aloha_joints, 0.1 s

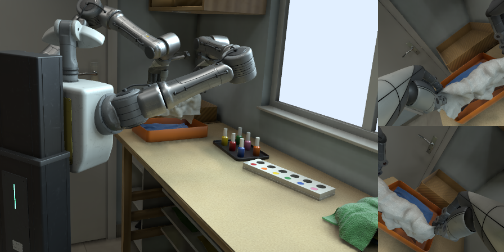R joints 103 71 -79 102 115 -59 -3, 657 -181 223, 0 0 -100, 56 83 0, 0, tips 18 47 134, 28 56 136, 6 52 134, -11 51 131. L joints 139 25 -94 105 119 -96 151, 486 -79 223, 0 0 -100, -56 -83 0, 0, tips 20 -55 132, 24 -70 134, 6 -59 136, -11 -61 131. Torso joints 526. Base. Camera -917 -1007 517, 85 47 -25, 50 -87 5
[2.432, 0.432, -1.646, 1.836, 2.078, -1.683, 2.643, 0.00, 0.020, -0.055, 0.132, 0.024, -0.070, 0.134, 0.006, -0.059, 0.136, -0.011, -0.061, 0.131, 1.804, 1.230, -1.377, 1.779, 2.007, -1.028, -0.047, 0.00, 0.018, 0.047, 0.134, 0.028, 0.056, 0.136, 0.006, 0.052, 0.134, -0.011, 0.051, 0.131, 0.526, 0.000, 0.000, 0.000]

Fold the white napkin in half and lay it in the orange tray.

[2.432, 0.431, -1.646, 1.836, 2.078, -1.683, 2.643, 0.00, 0.020, -0.067, 0.126, 0.024, -0.066, 0.133, 0.006, -0.051, 0.132, -0.011, -0.061, 0.131, 1.804, 1.230, -1.377, 1.779, 2.006, -1.027, -0.047, 0.01, 0.020, 0.067, 0.126, 0.022, 0.040, 0.130, 0.006, 0.050, 0.132, -0.011, 0.051, 0.132, 0.526, 0.000, 0.000, 0.000]
